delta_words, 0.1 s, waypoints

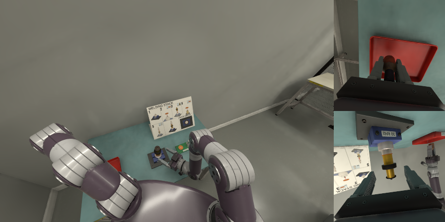R -18 750 330, -79 25 56, -58 0 -82, 80. L -472 819 255, 0 100 0, 92 0 39, 33. Base. Camera 886, 0 70 71, 100 0 0

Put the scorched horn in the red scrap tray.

R left 1 down 1 tipaway 0 L down 30 close 33 B500501499
